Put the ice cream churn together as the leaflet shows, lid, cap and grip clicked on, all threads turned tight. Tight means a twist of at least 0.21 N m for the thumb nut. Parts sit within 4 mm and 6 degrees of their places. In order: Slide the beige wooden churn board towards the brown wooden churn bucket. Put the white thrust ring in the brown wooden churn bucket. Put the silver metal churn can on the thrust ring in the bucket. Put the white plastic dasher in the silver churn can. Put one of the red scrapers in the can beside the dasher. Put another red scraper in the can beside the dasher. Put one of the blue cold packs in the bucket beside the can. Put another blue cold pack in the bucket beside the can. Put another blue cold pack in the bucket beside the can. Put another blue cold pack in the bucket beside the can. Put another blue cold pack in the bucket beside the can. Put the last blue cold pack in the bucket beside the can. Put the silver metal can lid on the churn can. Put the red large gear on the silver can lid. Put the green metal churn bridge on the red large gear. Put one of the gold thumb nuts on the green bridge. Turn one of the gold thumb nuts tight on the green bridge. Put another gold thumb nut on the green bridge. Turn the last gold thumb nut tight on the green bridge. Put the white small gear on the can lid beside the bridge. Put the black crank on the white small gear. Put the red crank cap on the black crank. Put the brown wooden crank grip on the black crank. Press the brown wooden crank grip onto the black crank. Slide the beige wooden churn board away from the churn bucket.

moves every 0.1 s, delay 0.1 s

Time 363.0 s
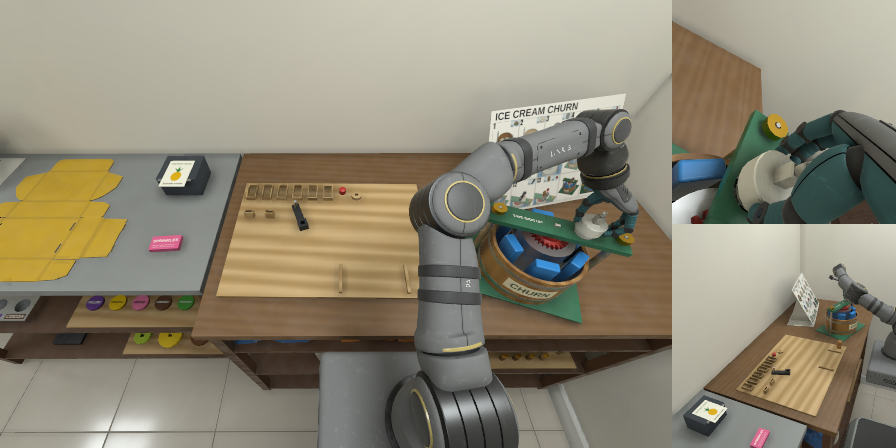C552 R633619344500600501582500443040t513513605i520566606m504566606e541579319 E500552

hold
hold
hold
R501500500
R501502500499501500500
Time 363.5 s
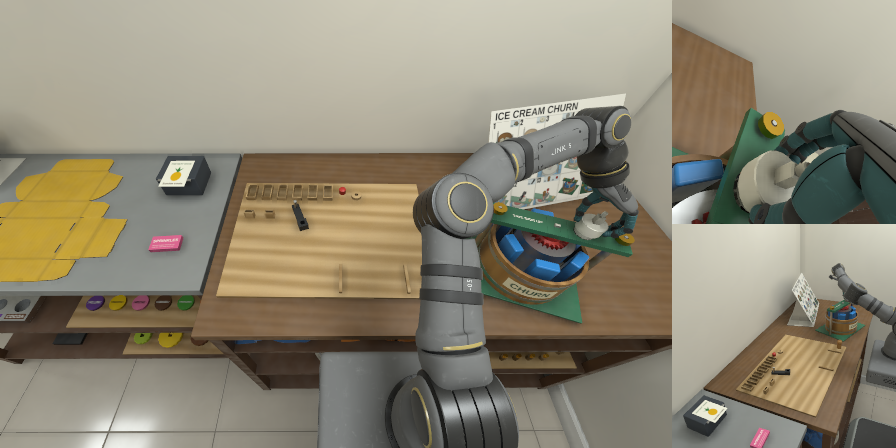C552 R633619344500600500578500437040t512513604i520566606m506566605e543580320 E500552

R501504500
R500505500t502519496
R500505500
R500506500
R500506500500500499500
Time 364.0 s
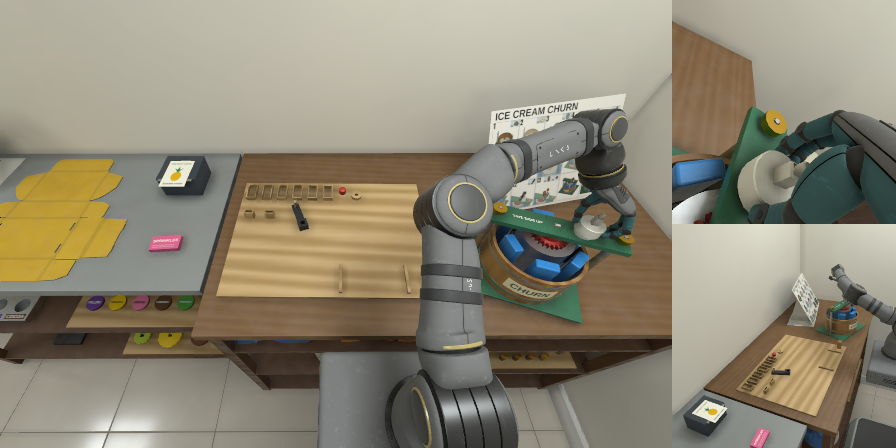C552 R633620344500600500577500437040t512513604i520566606m506566605e543581320 E500552

R500505500
hold
R500502500
hold
hold
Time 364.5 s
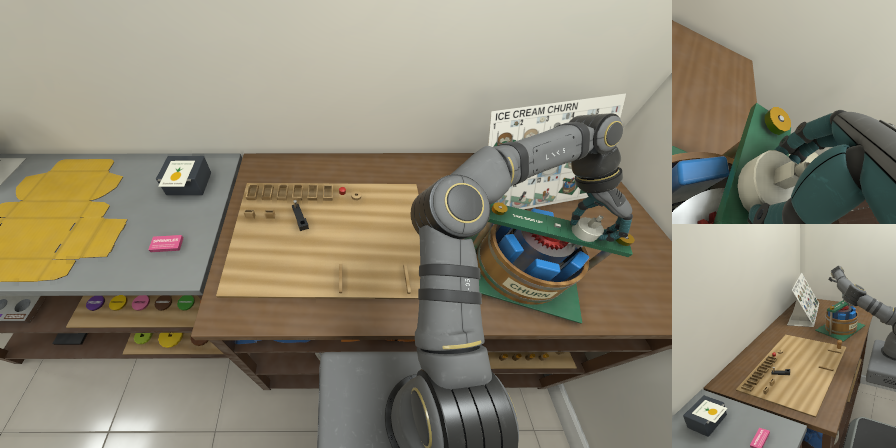C552 R633622344501600500577499437040t512513604i520566606m506566605e542582321 E500552

Rt502520497m499491498
Rt502515498i499493499m499493499
Rt501505500i500498500m500498500
Rt500499500i500501500m501500500
Rt500499500i500501500m501501500
Rt500498500i500502500m500502500
Rt500498500i500502500m500502500
Rt500494500i500505500m500506500
Rt500493500i500507500m500508500
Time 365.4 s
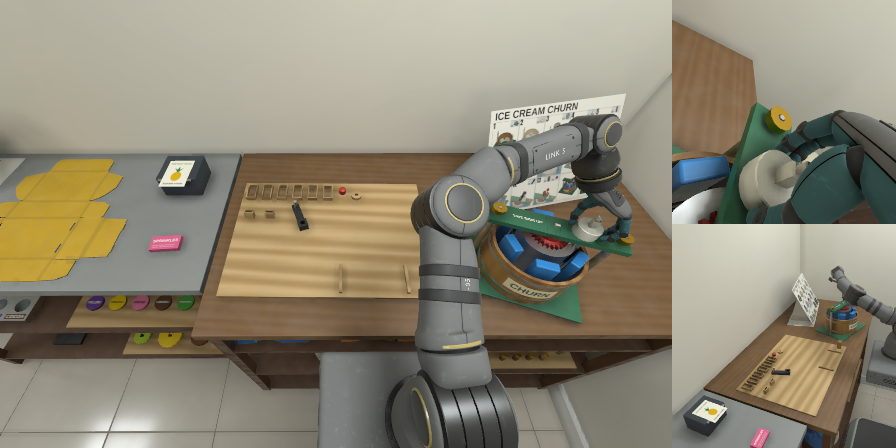C552 R633622344501600500577499437047t512510604i521569606m506569605e542582321 E500552

Rm500505500
hold
R500498500
R500491500
R500481500
R501468500
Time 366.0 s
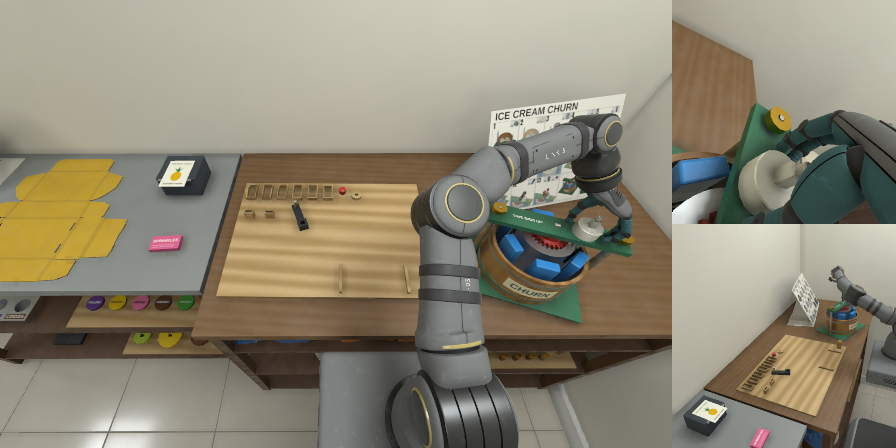C552 R633621344501600500577499437059t512503604i521575606m506575606e543581320 E500552

R501458500e510489494
R501452499e513488493
R500452499e514489493
R501458499
R500468500
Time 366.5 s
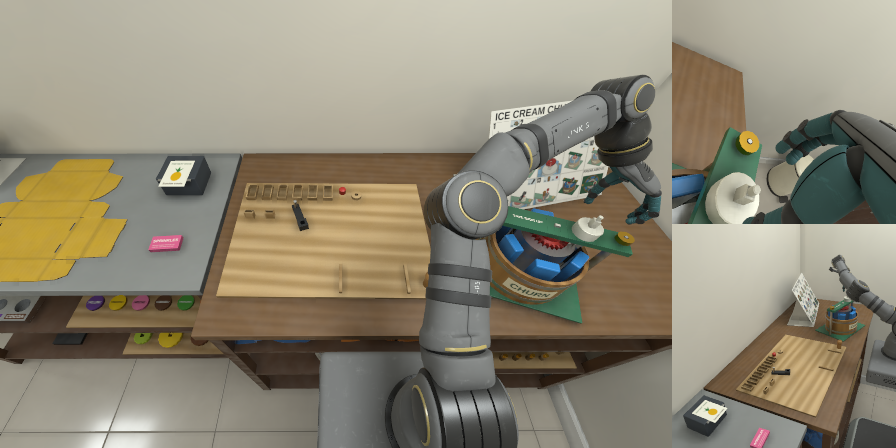C552 R633606344501600500577499437059t512503604i521575606m506575606e547577318 E500552

R501481500
hold
hold
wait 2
R498501502500498501500
R494503507499494504500
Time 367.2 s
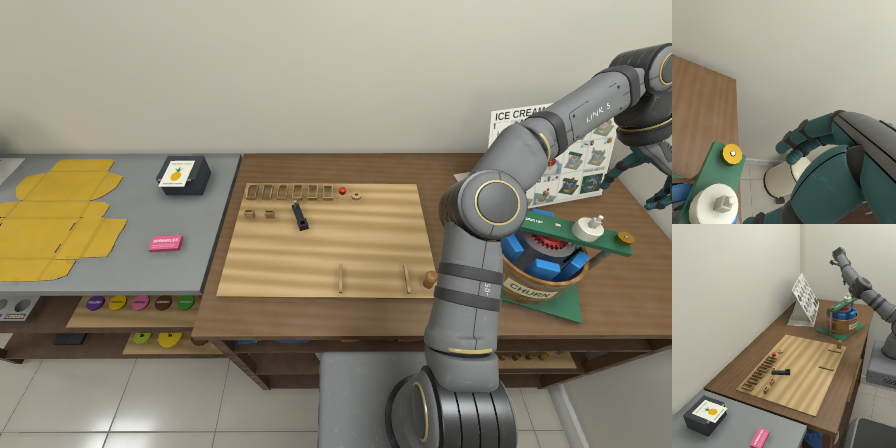C552 R634596344501600500577499437059t512503604i521575606m506575606e550575316 E500552

R487508515498488507500
R480513524496480511500
R471517532495471515500e492501501
R461520538494463518500e490501503
R451523542493455521500e487500502
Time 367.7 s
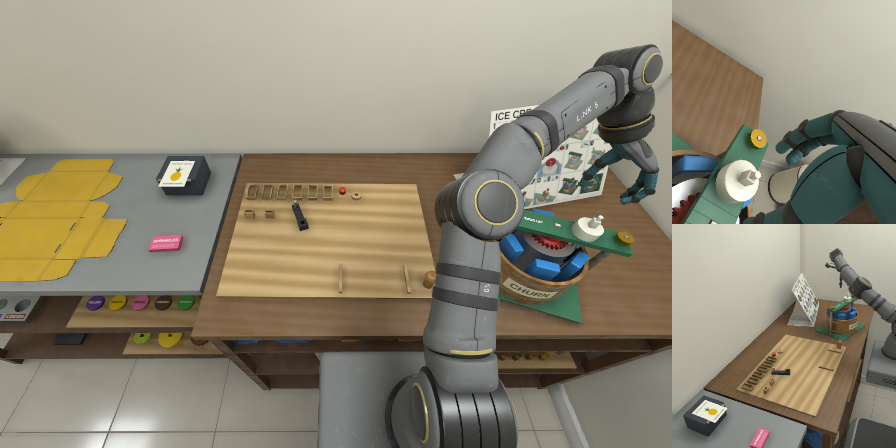C552 R627600351490599495589506454059t512503604i521575606m506575606e548574316 E500552

R441525546493448523500e485499501
R431525547493441524500e484498500
R422524547493435524500e482498500
R413522545494429524500e480499499
R405519541496424523500e479498498
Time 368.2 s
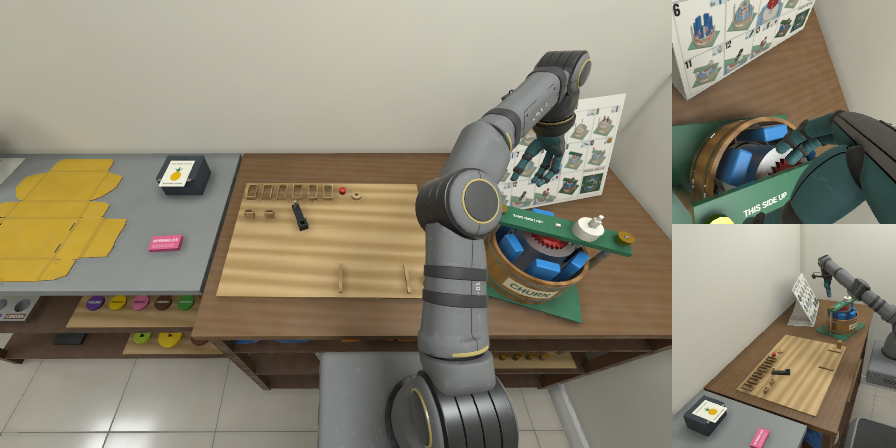C552 R604609367473592470593533518059t512503604i521575606m506575606e542574317 E500552

R399517536499421523500e478498497
R395513531502419522500e478498496
R393510525505419521500e478497495
R392507518509419520500e478497494
R393504512512422520500e478498493
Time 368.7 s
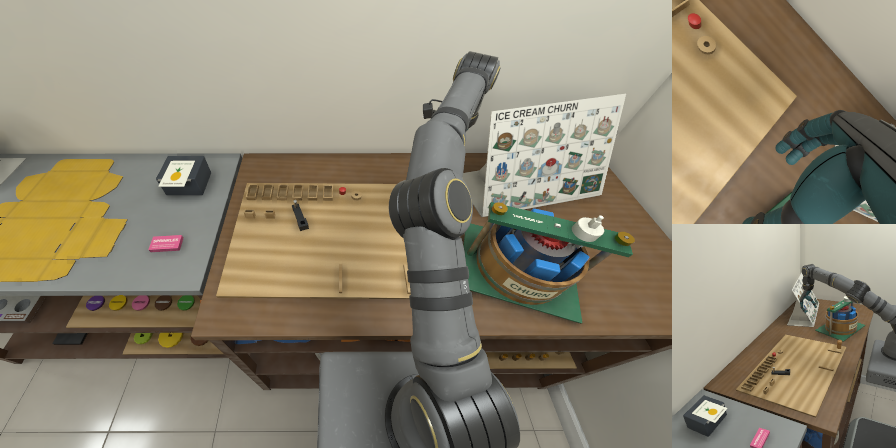C552 R558617384501584446497554584059t512503604i521575606m506575606e532574315 E500552

R395501506515425519500e479498493
R399498500517430519500e480497492
R404495495518435519500e482497492
R411493491518442518500e483497492
R420491489518449517500e485498493
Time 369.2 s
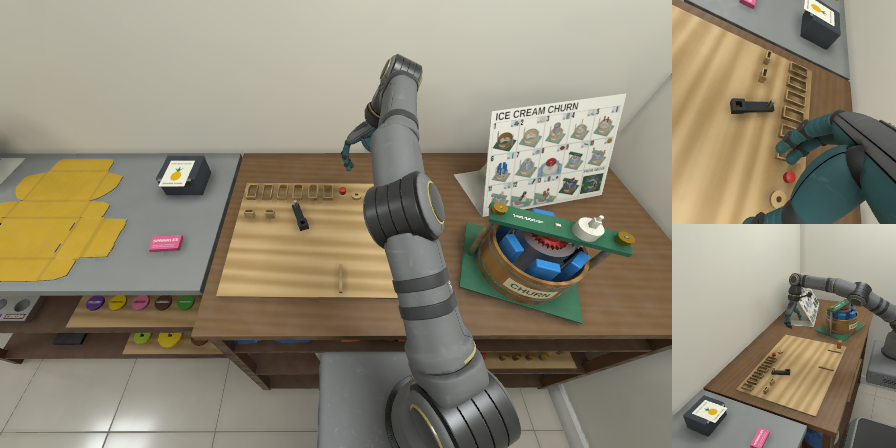C552 R513618387521596481410526535059t512503604i521575606m506575606e523573312 E500552

R430491487517456516500
R442491487515464514500
R454492488512472512500
R467493490509480509500
R480495494506487506500
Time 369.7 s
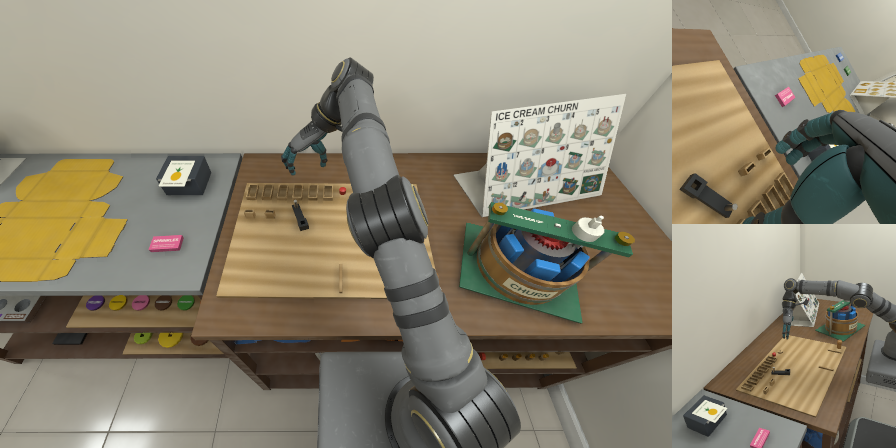C552 R485615384502599512402505479059t512503604i521575606m506575606e518572309 E500552

hold
hold
hold
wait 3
R502499499
hold
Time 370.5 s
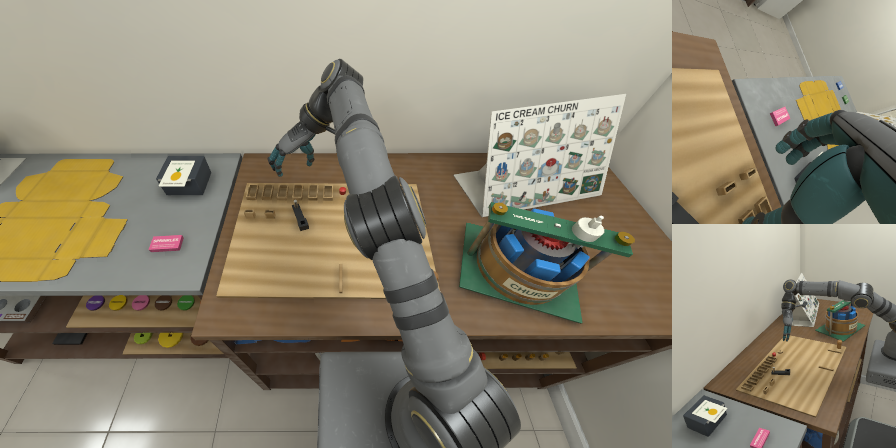C552 R477614382493598518407500464059t512503604i521575606m506575606e517571309 E500552

R502499499
hold
hold
R501510500t500504500i499499500m500497500
R501522500t500506500i499497500m500495500
R501539500m500495500
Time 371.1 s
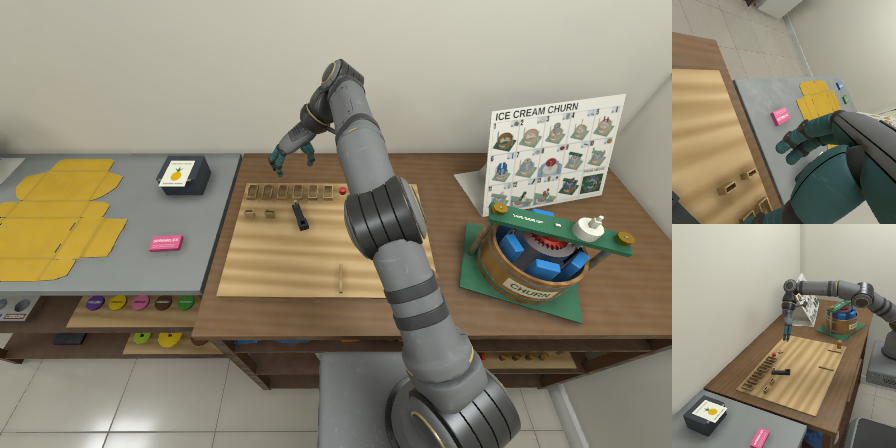C552 R478614382493598518407500464059t512504604i520575606m506574606e517571309 E500552

R501550500t500505500i500497500m500495500e491508502
R501557500i500497500e490512504
R502559500i500497500e491515506
R501559500i500496500e493517508
R501557500i500501500m500499500
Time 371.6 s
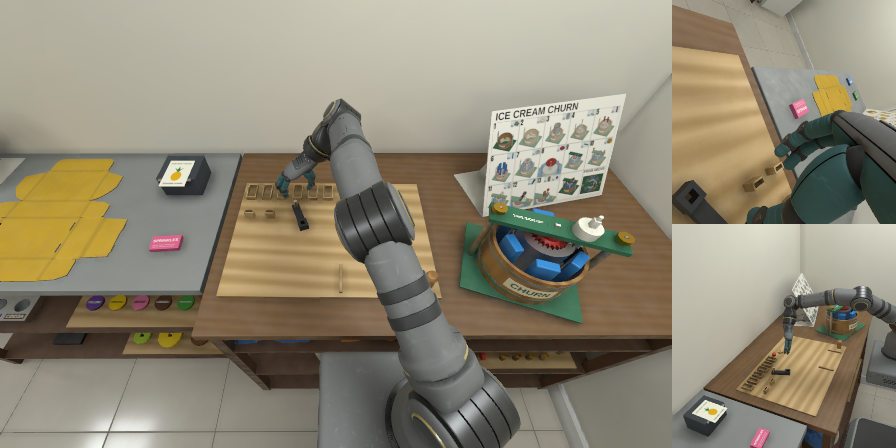C552 R478635382493598518407500464046t512510604i520571606m506568606e514575310 E500552

R501545500500500500500t501506500i500499500m500496499
R501531499t500501500i500498500m500500499
R501515499t500504500m500498500
Rt500498500m500502500
hold
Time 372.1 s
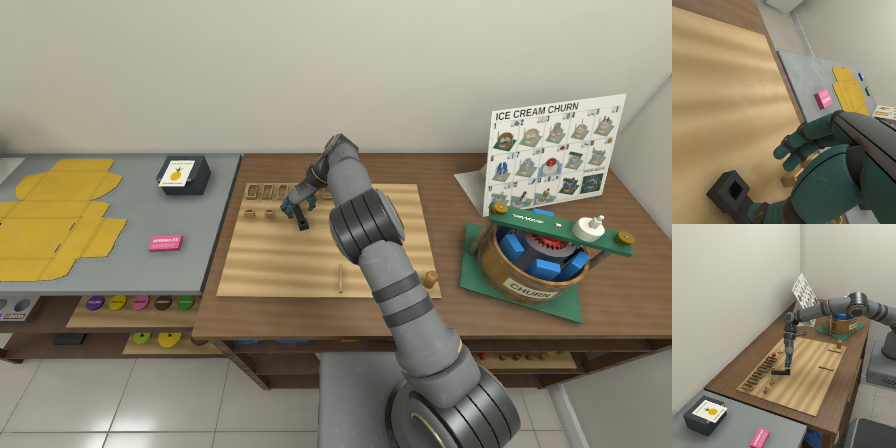C552 R478654381493598518407500464041t513513604i520568606m506566605e512581312 E500552

hold
hold
R501509501
R501519502
R501525502
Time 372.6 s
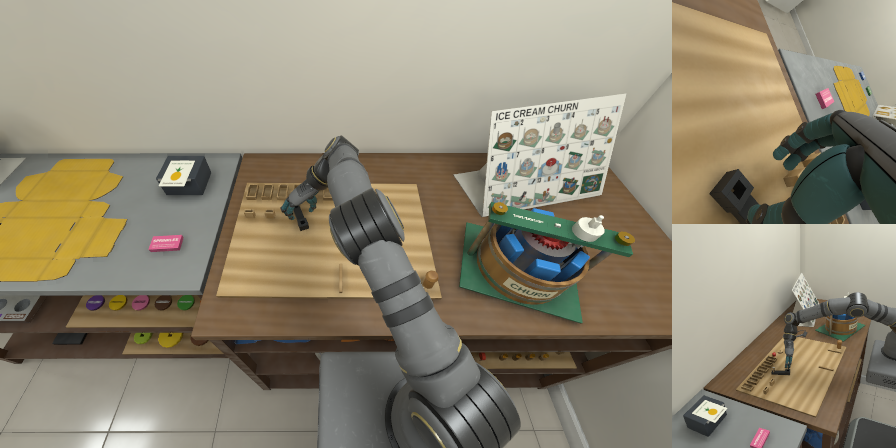C552 R478654382493598518407500464043t513512604i520567606m506567605e512581313 E500552

R500525501
R500523500
R500521500
R501514499
hold
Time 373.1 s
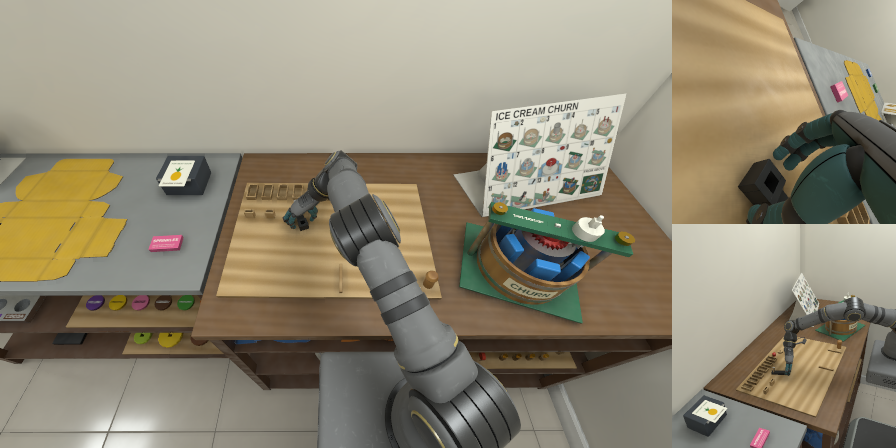C552 R477665382493598518407500464043t513512604i520567606m506567605e512586315 E500552

hold
hold
Rt500503500i500497499m500498500
Rt500508500i500491499m500492500
Rt500512500i500488500m500488500
Rt500511500i500489500m500488500
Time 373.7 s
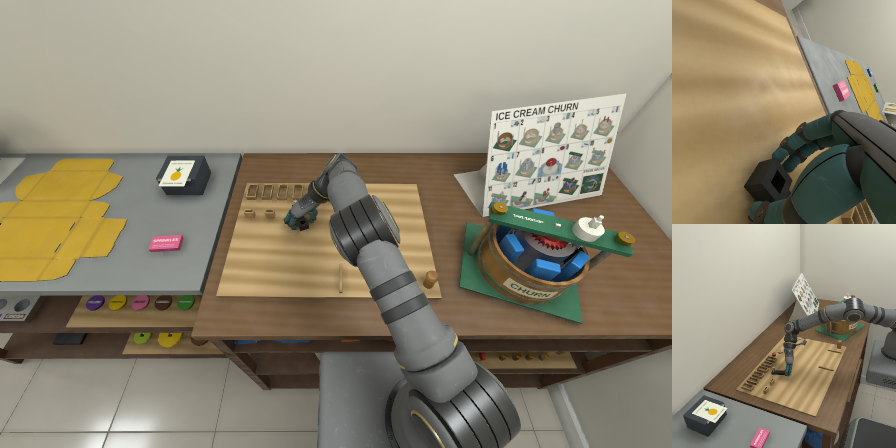C552 R478667382493598518407500464033t513516604i520562605m506563605e512587316 E500552

Rt500503500i500499500m500499500
Rt501509498i500497499m500498499
Rt502518494i499494498m499495497
Rt502520493i499491497m499491496
Ri499490497
